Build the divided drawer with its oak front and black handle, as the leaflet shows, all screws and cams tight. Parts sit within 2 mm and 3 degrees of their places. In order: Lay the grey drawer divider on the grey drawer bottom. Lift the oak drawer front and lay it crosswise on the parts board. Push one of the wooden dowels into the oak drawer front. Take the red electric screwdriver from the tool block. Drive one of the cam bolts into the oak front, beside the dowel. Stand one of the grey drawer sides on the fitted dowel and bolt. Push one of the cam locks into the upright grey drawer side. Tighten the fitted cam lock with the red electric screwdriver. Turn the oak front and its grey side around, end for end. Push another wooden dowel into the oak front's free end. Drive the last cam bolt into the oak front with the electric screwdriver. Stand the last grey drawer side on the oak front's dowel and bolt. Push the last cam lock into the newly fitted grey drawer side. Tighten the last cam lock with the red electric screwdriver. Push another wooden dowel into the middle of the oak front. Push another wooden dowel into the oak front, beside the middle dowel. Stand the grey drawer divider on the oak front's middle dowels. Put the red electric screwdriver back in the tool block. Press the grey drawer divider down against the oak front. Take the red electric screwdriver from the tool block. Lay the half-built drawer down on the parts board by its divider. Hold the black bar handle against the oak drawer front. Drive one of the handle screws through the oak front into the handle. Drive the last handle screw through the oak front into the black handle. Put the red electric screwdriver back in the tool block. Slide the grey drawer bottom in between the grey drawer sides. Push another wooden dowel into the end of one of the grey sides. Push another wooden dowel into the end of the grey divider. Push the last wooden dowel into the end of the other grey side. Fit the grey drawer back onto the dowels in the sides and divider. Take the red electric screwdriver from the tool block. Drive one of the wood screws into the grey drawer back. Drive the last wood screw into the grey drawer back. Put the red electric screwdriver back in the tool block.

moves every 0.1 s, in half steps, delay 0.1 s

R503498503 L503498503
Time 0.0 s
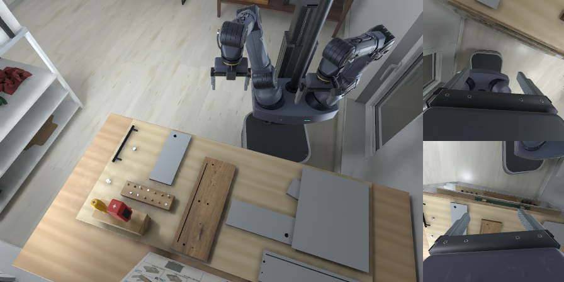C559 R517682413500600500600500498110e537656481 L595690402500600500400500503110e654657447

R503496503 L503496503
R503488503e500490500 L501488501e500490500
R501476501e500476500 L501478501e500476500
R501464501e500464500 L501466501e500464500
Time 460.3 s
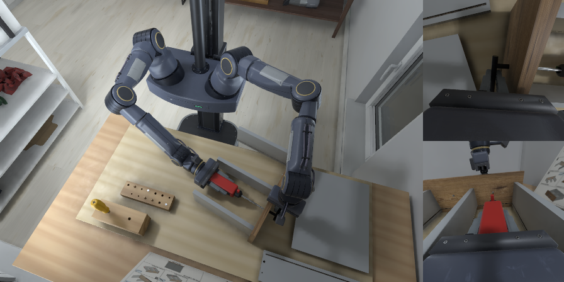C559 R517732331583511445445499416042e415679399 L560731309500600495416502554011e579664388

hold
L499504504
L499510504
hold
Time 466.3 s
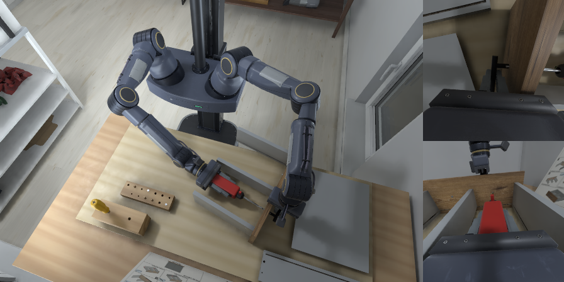C559 R519732329583511445445499417042e417680398 L561733309498600497416500554011e578666388

L496490499
hold
R499496504
hold
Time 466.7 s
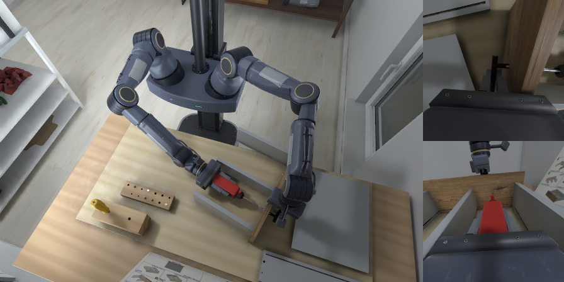C559 R519732330583511445445499417042e417680398 L560733308497600497416499554011e578666387

hold
hold
hold
hold
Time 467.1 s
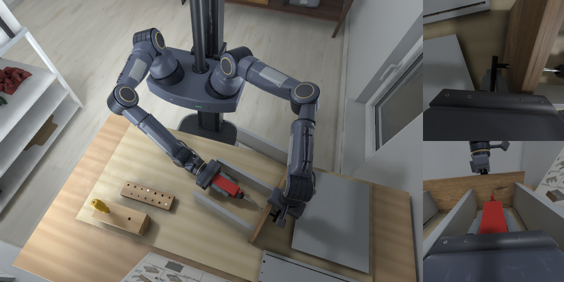C559 R519732330583511445445499417042e417680398 L560733308497600497416499554011e578666387

L496492502499502501515
hold
hold
hold
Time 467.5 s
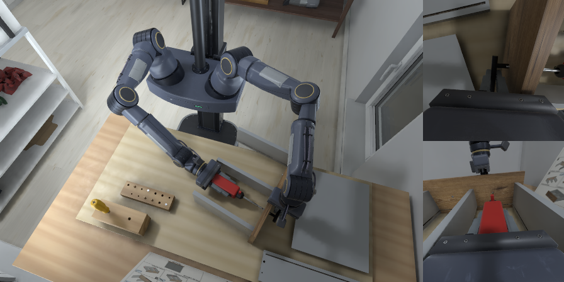C559 R519732330583511445445499417042e417680398 L560733308497600497416499554012e578666387

hold
hold
hold
hold
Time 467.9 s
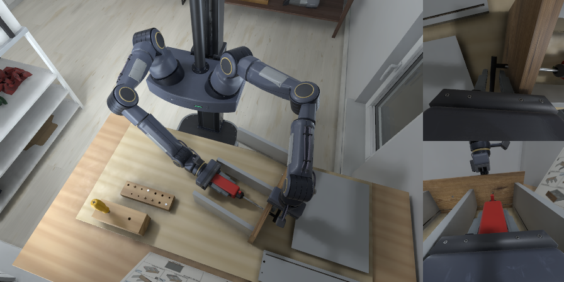C559 R519732330583511445445499417042e417680398 L560732308497600496416499555026e578666387

hold
hold
L500482503501500496500
L500466503504498493497
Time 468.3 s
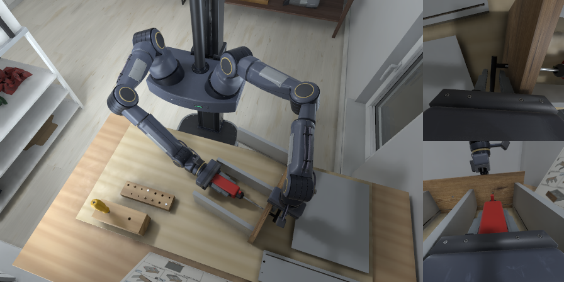C559 R519732330583511445445499417042e417680398 L560732308497600497416499555026e578666387

L497462497504498493500
L492472491502498494500
L486486482
L480494474501500499500
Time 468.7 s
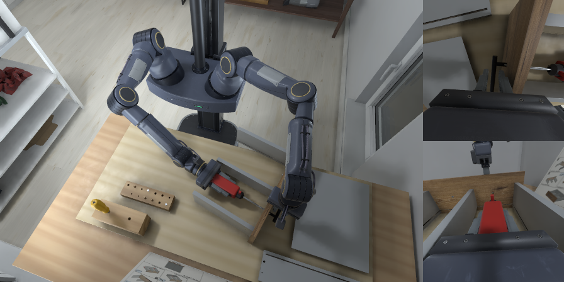C559 R519732330583511445445499417042e417680398 L559726307501600499416502554023e574663385

L478498470
L480496471
L488498484
hold
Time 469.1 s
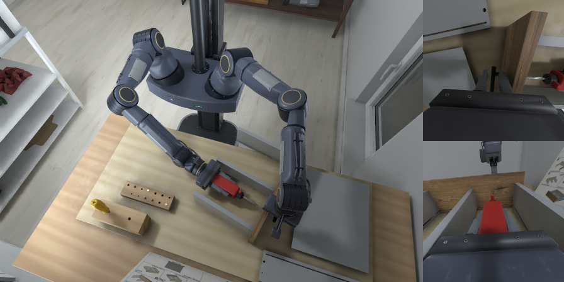C559 R519732330583511445445499417042e417680398 L555726300502600500416502554023e566665379

hold
hold
L499496501
hold
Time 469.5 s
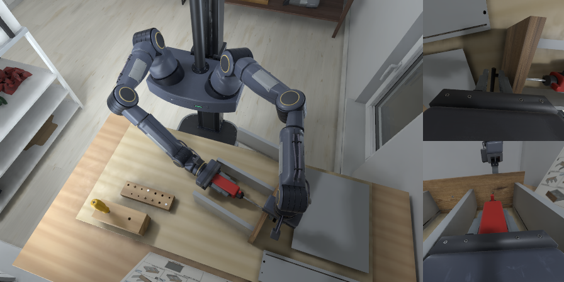C559 R519732330583511445445499417042e417680398 L555726300502600499416502554023e565666379

hold
hold
hold
hold
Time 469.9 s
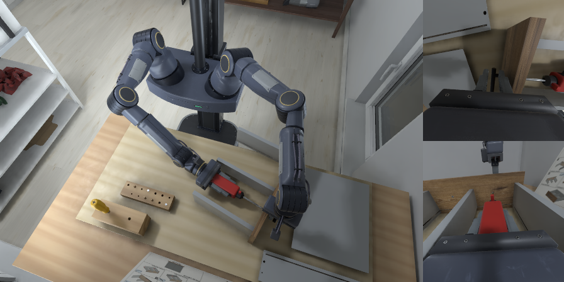C559 R519732330583511445445499417042e417680398 L555726300502600499416502554023e565666378

hold
hold
L499508504e500514494
L499518504e502522494
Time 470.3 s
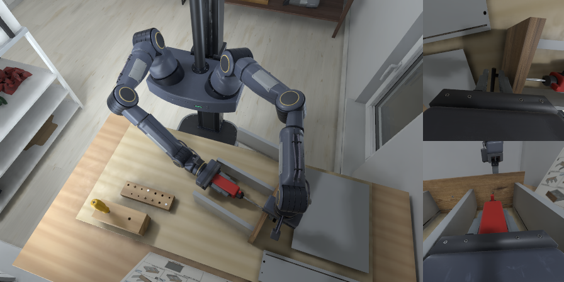C559 R519732330583511445445499417042e417680398 L555726300502600499416502554023e565666378

L499524504e501522493
L499520501e498516496
L499522504e498512496
L499520504
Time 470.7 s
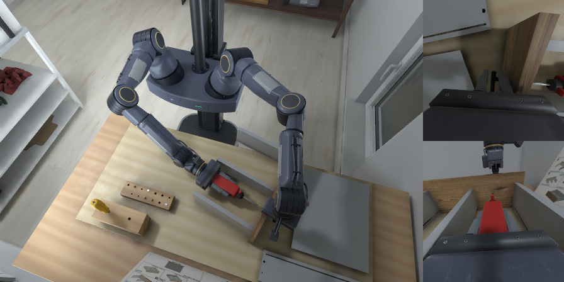C559 R519732330583511445445499417042e417680398 L555731300502600499416502554023e566669378

L499512504
hold
hold
hold
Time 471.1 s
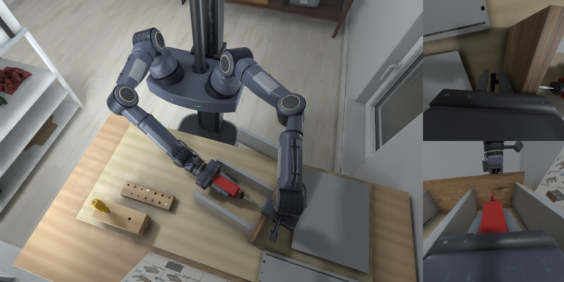C559 R519732330583511445445499417042e417680398 L555734300502600499416502554023e566670378

hold
hold
hold
L499498501500500500477
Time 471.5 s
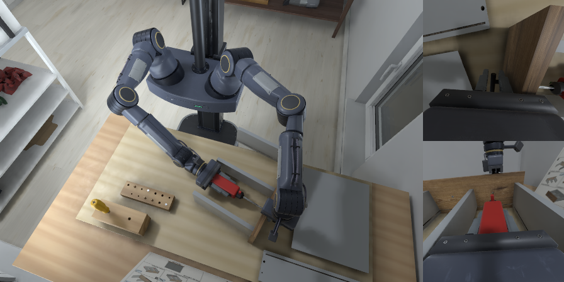C559 R519732330583511445445499417042e417680398 L555734300502600499416502554023e566670378

hold
hold
hold
hold
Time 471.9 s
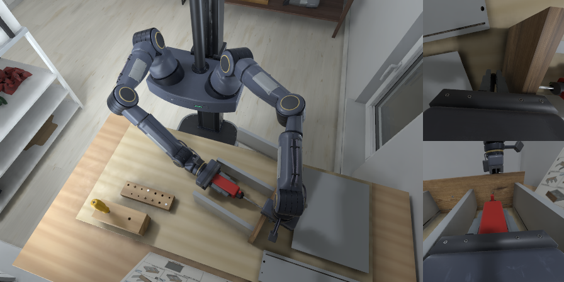C559 R519732330583511445445499417042e417680398 L555734300502600499416502554011e566670378

hold
hold
hold
L500496503
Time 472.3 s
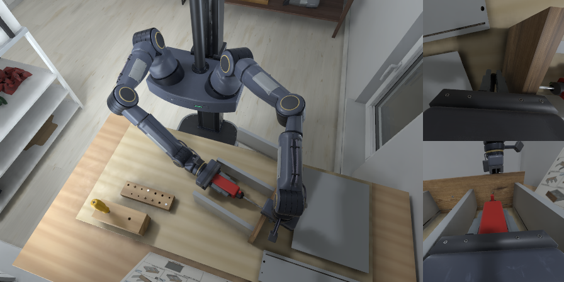C559 R519732330583511445445499417042e417680398 L555734300502600500416502554011e566670378

L500494503
L500492503
hold
hold
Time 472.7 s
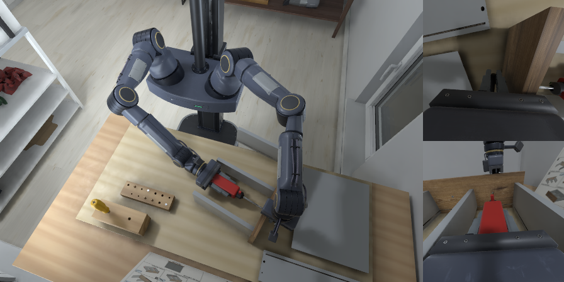C559 R519732330583511445445499417042e417680398 L555734300501600499416502554011e566670378

L500492503
hold
hold
hold
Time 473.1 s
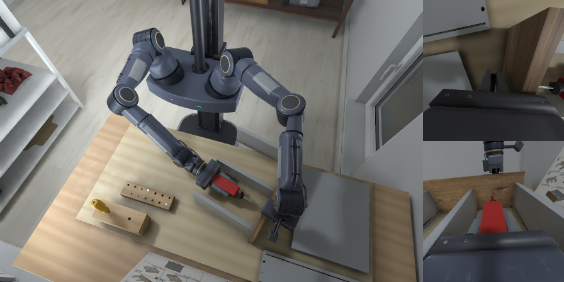C559 R519732330583511445445499417042e417680398 L555733300501600499416501554011e566670378

hold
hold
hold
hold
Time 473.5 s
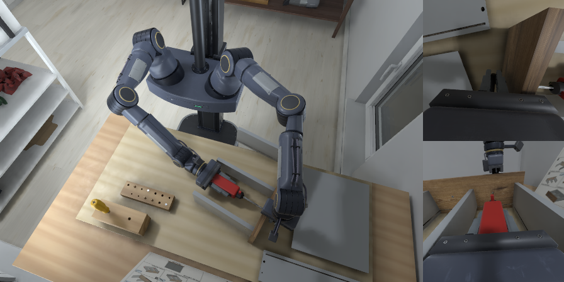C559 R519732330583511445445499417042e417680398 L555733300501600499416501554011e566670378

hold
L500492503
hold
L499490504
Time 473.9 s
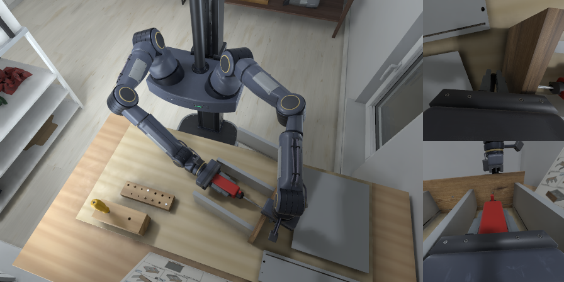C559 R519732330583511445445499417042e417680398 L555733300501600499416501554011e566670378

hold
hold
hold
L500492503
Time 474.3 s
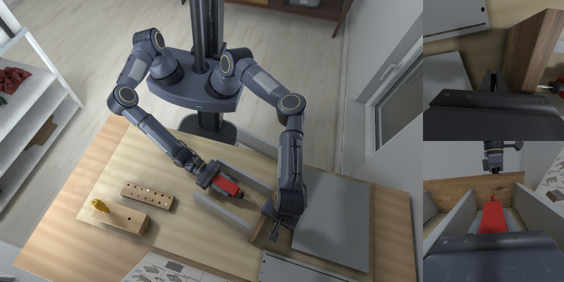C559 R519732330583511445445499417042e417680398 L555733300501600499416502554011e566670378

hold
hold
hold
hold
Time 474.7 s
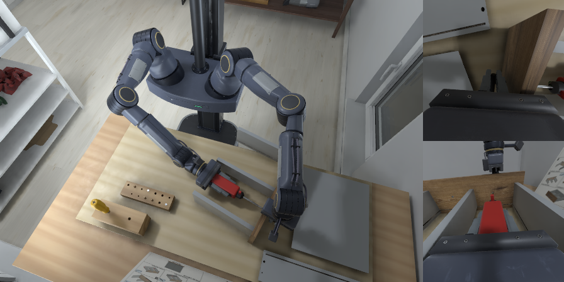C559 R519732330583511445445499417042e417680398 L555733300501600499416501554011e566670378

hold
hold
hold
hold
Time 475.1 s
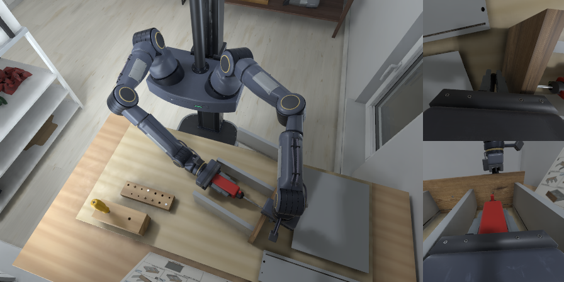C559 R519732330583511445445499417042e417680398 L555733300501600499416502554011e566670378

hold
hold
hold
hold
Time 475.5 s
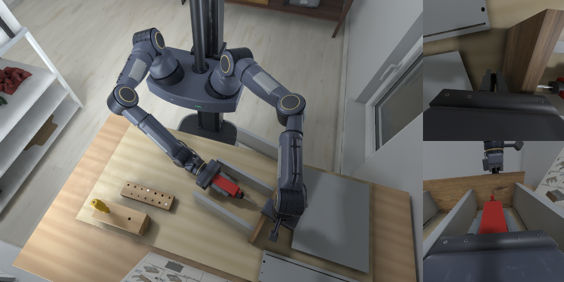C559 R519732330583511445445499417042e417680398 L555733300501600499416501554011e566670378

hold
hold
R497496503
hold
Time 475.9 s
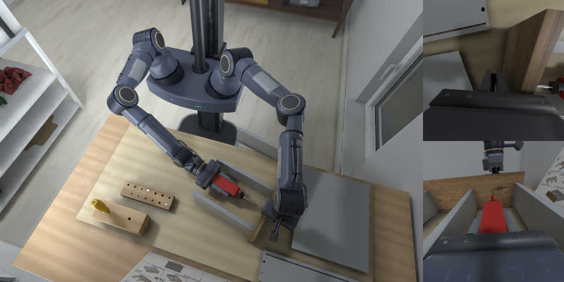C559 R519732330583511445445499417042e417680398 L555733300501600499416501554011e566670378

hold
hold
hold
hold
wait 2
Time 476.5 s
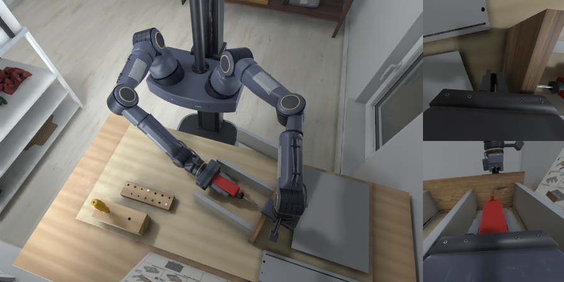C559 R519732329583511445445499416042e417680398 L555733300501600499416501554011e566670378

R497496503
hold
R496496502
R495498503
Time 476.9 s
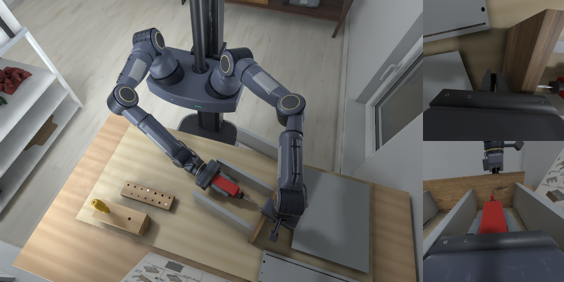C559 R519732329583511446445499416042e417679398 L555733300501600499416501554011e566670378

R493498502
hold
hold
hold
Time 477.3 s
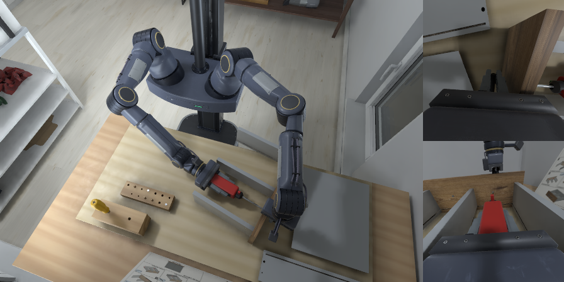C559 R518732329583511446446499416042e417680398 L555733300501600499416502554011e566670378

hold
hold
hold
R499496501
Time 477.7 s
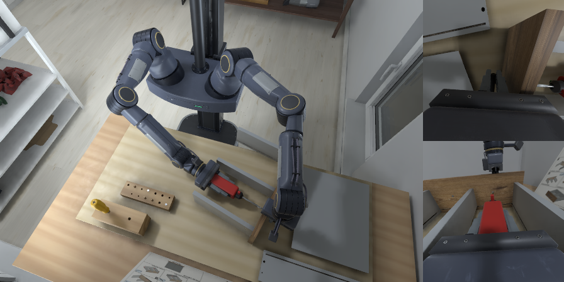C559 R518732329583511446446499416042e417679398 L555733300501600499416502554011e566670378

hold
R499496501499502499500
hold
hold
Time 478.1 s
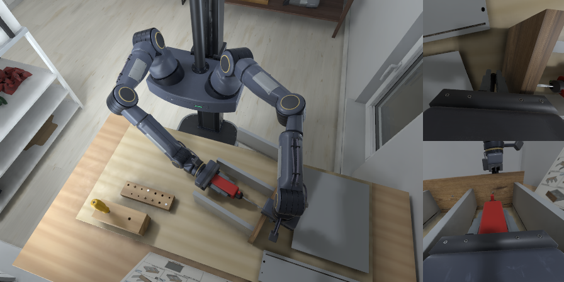C559 R518732329583511446446499416042e417680398 L555733300501600499416501554011e566670378

hold
hold
hold
hold
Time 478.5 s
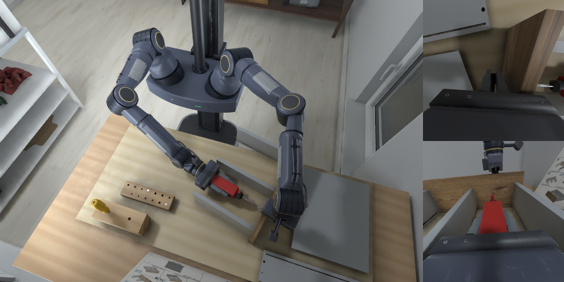C559 R518732329583511446445499416042e417680398 L555733300501600499416502554011e566670378

L499496504
R500496503 L499498504
L499500504
hold
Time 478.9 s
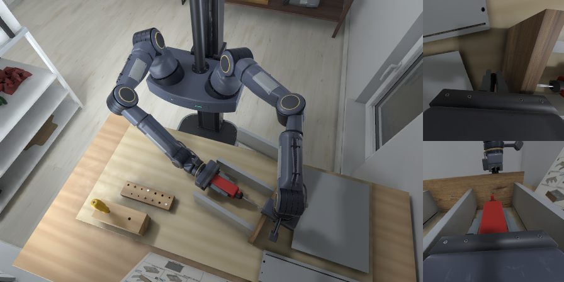C559 R518732329583511446445499416042e417680398 L555733300501600499416502554011e566670378

R500496503
R501496501
hold
R501496501
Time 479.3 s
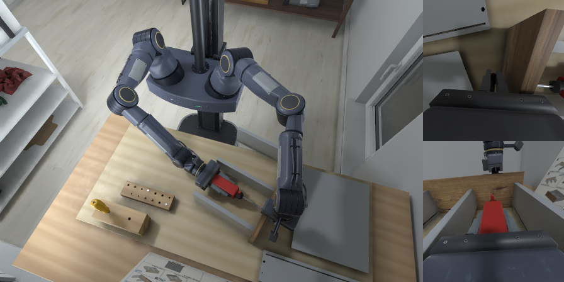C559 R518732329583511445445499417042e417680398 L555733300502600499416502554011e566670378

hold
hold
hold
R497496503
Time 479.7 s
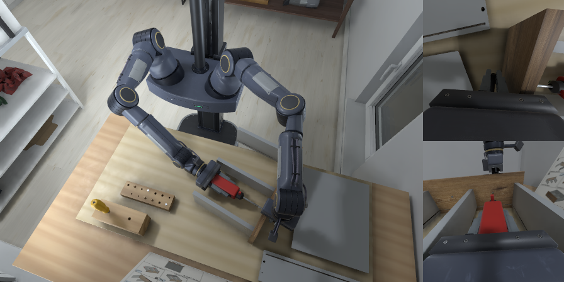C559 R519732329583510445445499416042e417680398 L555733300502600500416502554011e566670378

hold
R496496504
R496496504
R496496504500500500500
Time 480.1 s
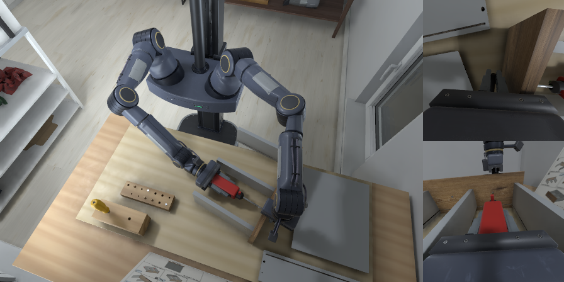C559 R518732329583510445445499417042e417680398 L555733300502600500416502554011e566670378

R496496504
R496496504
R496498504
hold
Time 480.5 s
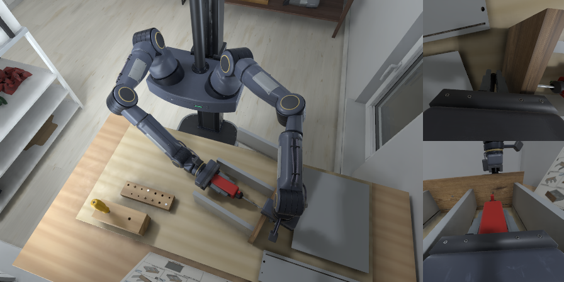C559 R518732329583511445445499416042e417680398 L555733300502600499416502554011e566670378

hold
R499496504
hold
hold
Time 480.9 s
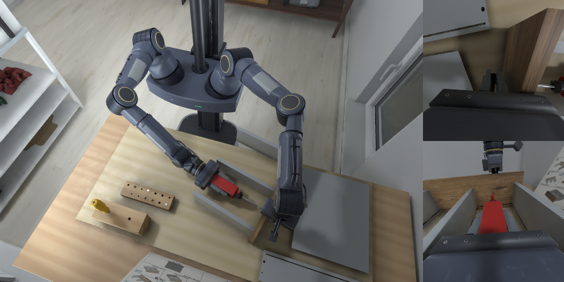C559 R518732330583511445445499416042e416680398 L555733300502600499416502554011e566670378

hold
hold
hold
hold
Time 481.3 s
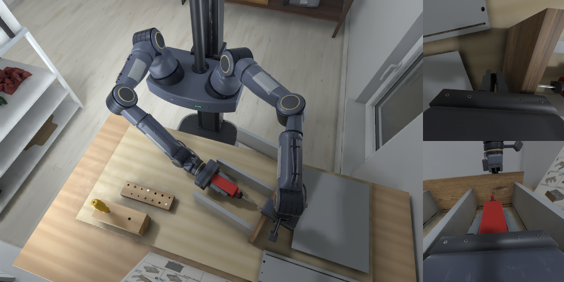C559 R518732330583511445445499416042e416680398 L555733300502600499416502554011e566670378

hold
R499496501500498500500
R497496500
R497494500500498500500
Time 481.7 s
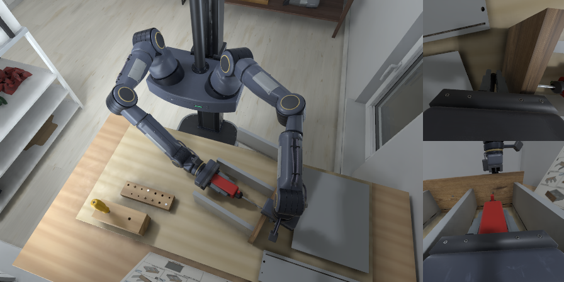C559 R518732330583511446445499416042e416679398 L555733300502600499416502554011e566670378

R496494502500496500500
hold
R497496500499498501500
R497496500500498503500
